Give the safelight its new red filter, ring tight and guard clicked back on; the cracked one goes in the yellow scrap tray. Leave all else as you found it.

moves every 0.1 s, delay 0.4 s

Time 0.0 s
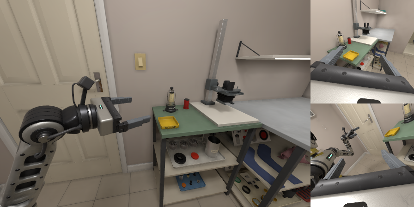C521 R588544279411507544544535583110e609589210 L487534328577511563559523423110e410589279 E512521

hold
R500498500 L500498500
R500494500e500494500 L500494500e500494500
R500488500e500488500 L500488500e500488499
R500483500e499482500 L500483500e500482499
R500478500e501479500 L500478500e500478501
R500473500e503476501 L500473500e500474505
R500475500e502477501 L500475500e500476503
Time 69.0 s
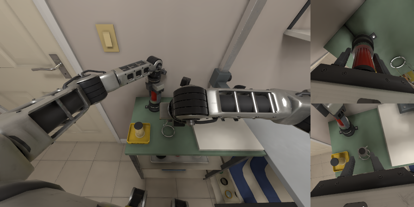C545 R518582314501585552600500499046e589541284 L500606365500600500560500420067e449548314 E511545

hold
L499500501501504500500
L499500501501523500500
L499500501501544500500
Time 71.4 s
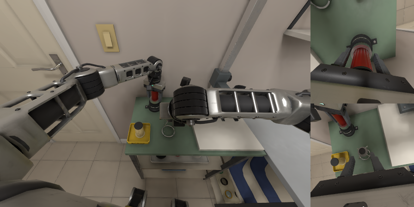C545 R518582314501585552600500499046e589541284 L500606365500600500413500549067e448544315 E511545

L500500499500443500500
L500500500500443500500
L500500500500443500500
L500500500500444500500
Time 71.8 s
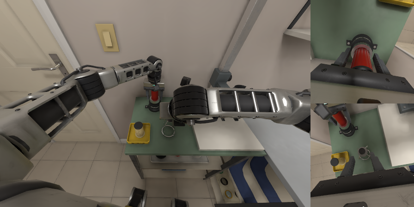C545 R518581314501585552600500499046e589541284 L500606365500600500401500489067e448545315 E511545

L500500500500444500500
L500500500500443499500
L500500500500443500500
L500500500500445500500
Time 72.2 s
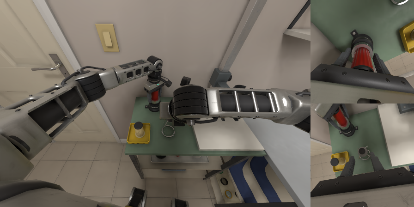C545 R518581314501585552600500499046e589541284 L500606365500600500433500425067e448546314 E511545

L501500500500453500500
L500500500500463500500
L500500500500479500500
hold
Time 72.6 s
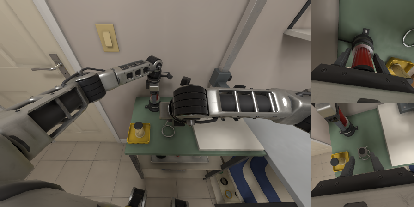C545 R518581314501585552600500499046e589541284 L500606365500600500510500401067e448547314 E511545

L500500500500499500500
L500500500500500500476
hold
hold
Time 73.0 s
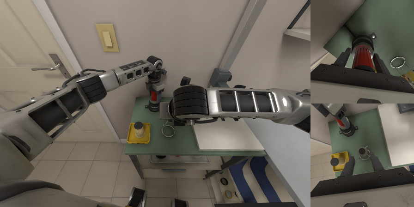C545 R518581314501585552600500499046e589541284 L500606365500600500561500420067e449548314 E511545

L499500501
hold
hold
L499500501501523500500e499503499
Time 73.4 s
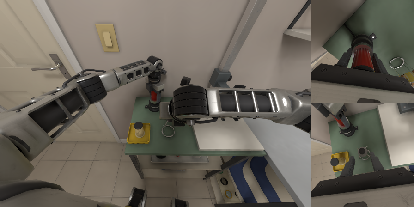C545 R518581314501585552600500499046e589541284 L500606365500600500561500420058e449548314 E511545

L499500501501546500500
L499500501501556500500
L499500501501556501500
L499500501501556501500
L499500501501557500500
L499500501501557500500
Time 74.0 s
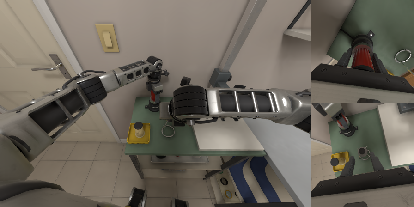C545 R518582314501585552600500499046e589541284 L500606365501600500532500405058e448548314 E511545

L499500500501556500500
L499500500501556500500
L499500500501554500500
L499500500501543499500
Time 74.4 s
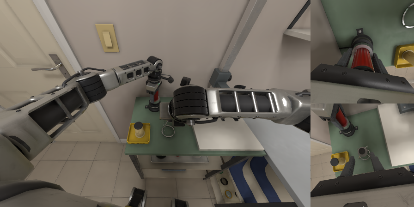C545 R518582314501585552600500499046e589541284 L500606365500600499443500418058e449546314 E511545

L499500500500530499500
L499500500500522499500
L499500500500519500500
L498500500500516500500
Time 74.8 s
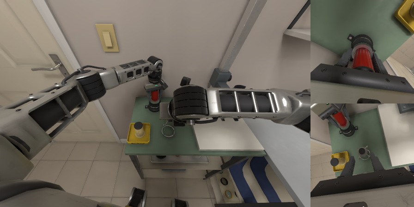C545 R518582314501585552600500499046e589541284 L500606365500600500402500483058e448545315 E511545

L498500499500513500500
L498500499500509501500
hold
hold
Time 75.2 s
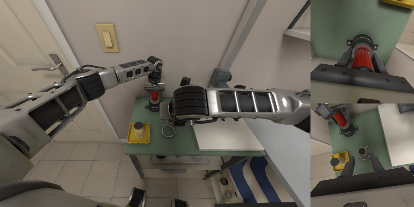C545 R518582314501585552600500499046e589541284 L500606365501600500401501512058e448545315 E511545

R500507505500500500492
R499515509
R499520512
R499520513
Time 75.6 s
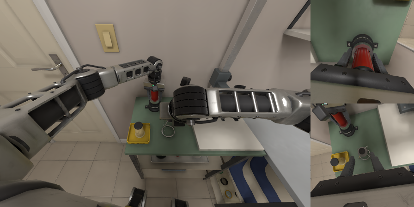C545 R518582314501585552600500499046e589541284 L500606365501600500402501519058e448544315 E511545

R500517511
R500512507
R500506503
R500502501
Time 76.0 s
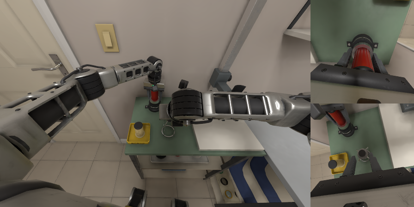C545 R518588318501585552600500499038e589545284 L500606365501600500402501519058e448544315 E511545

hold
R500500500500500501462 L498500499500503501519
hold
hold
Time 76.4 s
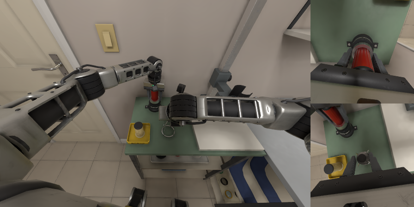C545 R518592321501585552600500499038e589546283 L500606365501600500402501520058e448544315 E511545

hold
L501500500
hold
hold
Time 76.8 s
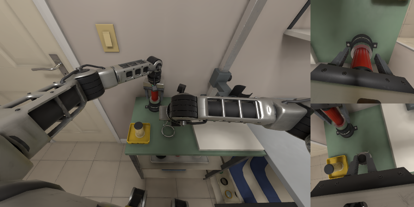C545 R518592321500585552600500499022e590546283 L500606365500600500402500521077e448544315 E511545

hold
L500492500
R500498500 L500482500
R500492500e499493502 L500472500
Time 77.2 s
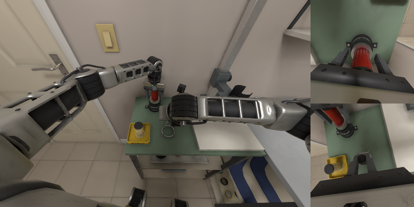C545 R518592321500585552600500499022e590546283 L500606365500600500402500522077e448544315 E511545

R500483500e498486504 L500467500
R499473500e499484504 L500459500
R499466500 L498454499
R499458501 L488456494502500499500
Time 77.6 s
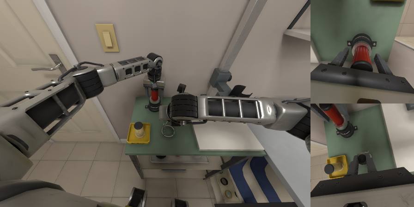C545 R518591321500585552600500499022e590545283 L500600365500600500402500522077e447541315 E511545

R499454503 L477464489505500499500
R496451508 L465478485508500498500e446499492
R494452514 L457490481510500498500
R491456523 L453497479511500497500
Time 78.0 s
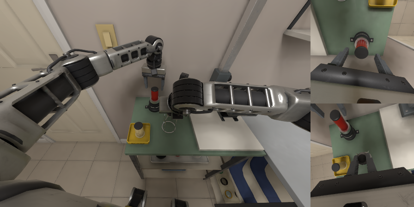C545 R518580321500585552600501499022e589540284 L499584364500600501403500522077e446535316 E511545

R488462531 L454498479512500497500
R485471538 L454498479512500497500
R482480544 L454498479512500498500
R481488547 L456498480511500498500
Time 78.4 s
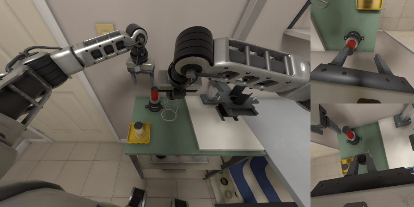C545 R516559325500585552600501499022e587529287 L484575358503599514403500522077e425533313 E511545

R481495547 L459497482510500497500
R483498544 L465497484509500498500
R485500540 L471498486507500499500
R488503533 L478498490505500499500
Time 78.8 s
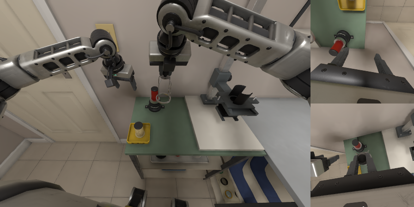C545 R509548342500586552600500499022e577522290 L464574349507594532402500522077e400534300 E511545

R490507526 L484499493504500499500
R494509516 L492500496
R497509508 L498500499
R500506503
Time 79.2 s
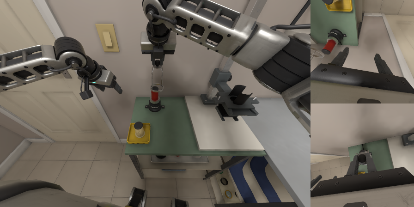C545 R503547360500586552600500499022e562519293 L450573342510589544402500522077e384532283 E511545

hold
hold
hold
R500500500
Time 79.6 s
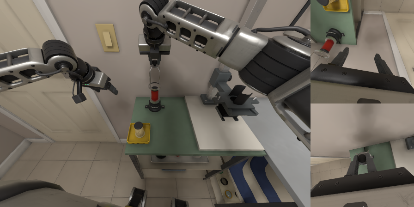C545 R500551366500585552600500499022e555520293 L447572341510588546403500522077e380531277 E511545

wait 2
R501509500500500501500
R503518500500500503500
R508527500500500507500
R512531500501500510500
R512532499501500510500
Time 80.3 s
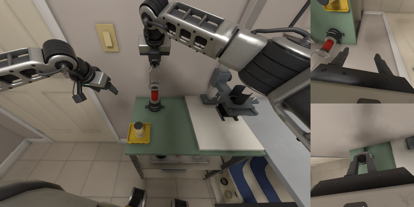C545 R500552366500585552600501499022e556521294 L447572341510588546402500522077e381531277 E511545

R510529499500500509500
R506522500
R503516500500500502500
R499510499
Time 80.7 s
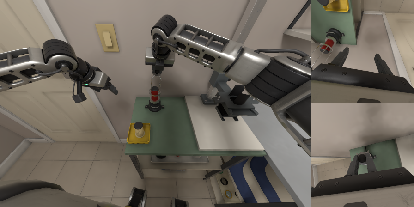C545 R504563366491584553599512499022e564528293 L447572341510588546403500522077e381531277 E511545

R498506500
R497503500
R497503500
R495503500500500498500
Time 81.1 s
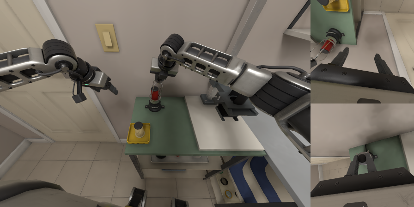C545 R506572365485583553598518499022e570536292 L447572341510588546402500522077e381531277 E511545

R493504500500500496500
R491505500500500493500
R490506500499500491500
R493503501
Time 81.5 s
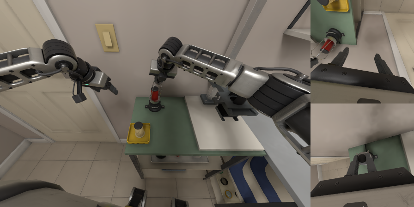C545 R505573365486584553599517499022e569536292 L447572341510588546402500522077e381531277 E511545

R498501500500500498500
R500500500
hold
R499501500
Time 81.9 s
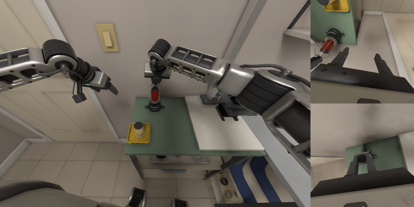C545 R501576366496585553600505499022e562535293 L447572341510588546402500522077e381531277 E511545

R497504500500500498500
R496508500500500496500
R497510500
R499510500500500499500
R500510500
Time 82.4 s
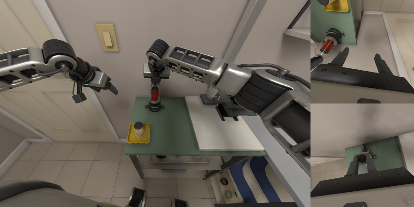C545 R501576366497585553600505499022e561535293 L447572341510588546402500522077e381531277 E511545

R500514500
R500518500
R500522499
hold
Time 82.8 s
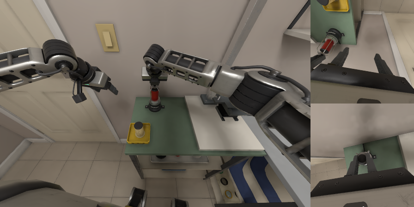C545 R500579366500585553600501499022e558536294 L447572341510588546402500522077e381531277 E511545

R500518499
R500510499
R500503499
R499501500
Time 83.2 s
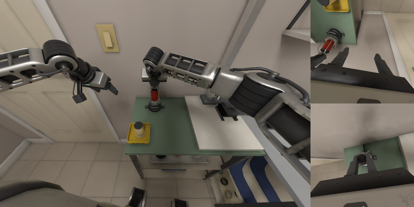C545 R500580367500583555600501499023e558537294 L447572341510588546402500522077e381532278 E511545

hold
hold
hold
R499501500499500500522
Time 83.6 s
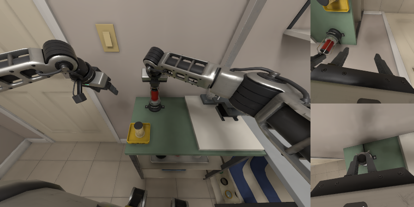C545 R500580366500584554600501499022e558536294 L447573341510588546402500522077e381531277 E511545

hold
hold
R501500500
R501499499
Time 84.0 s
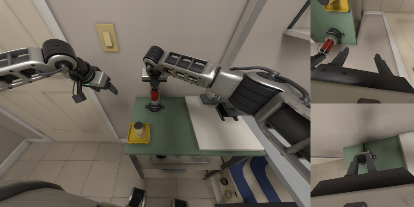C545 R500580366500585553600501499022e558536294 L447572341510588546402500522077e381531277 E511545

R501495497
R501491495
R500485491
R501481486500500500533
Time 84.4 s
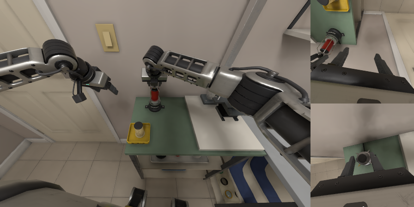C545 R500580366500585552600501499044e557536293 L447572341510588546402500522077e381531277 E511545

R505477480
R511475474
R519478468499500500500
R525482464
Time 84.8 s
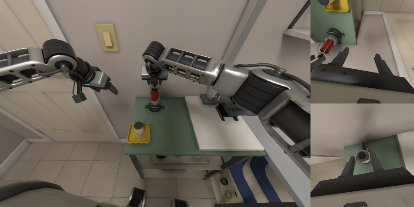C545 R500576363500585552600501499044e559534294 L447572341510588546402500522077e381531277 E511545

R529486462498500499500
R530488462497500499500
R529491464
R527492467498500500500
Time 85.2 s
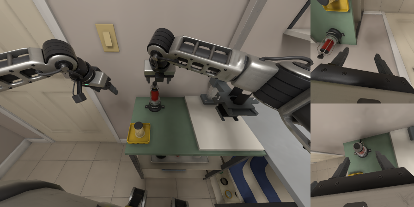C545 R507565349500585552600501499077e573530292 L447572341510588546403500522077e381531277 E511545

R523493472
R518494477498501500500
R513495484
R510497489
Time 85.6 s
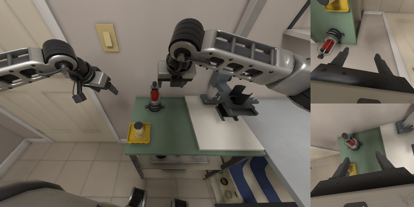C545 R519560334500586550600500499077e587529287 L447572341510588546403500522077e381531277 E511545

R505499494
hold
hold
hold
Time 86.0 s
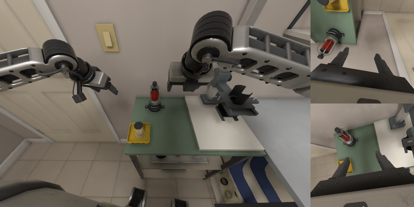C545 R525558326500587549600501498077e593528284 L447572341510588546402500522077e381531277 E511545

R500500500
hold
hold
hold
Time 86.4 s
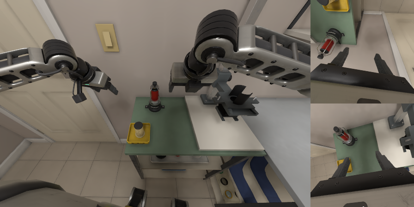C545 R526558325500587549600500498077e594528283 L447572341510588546402500522077e381531277 E511545

hold
hold
hold
hold
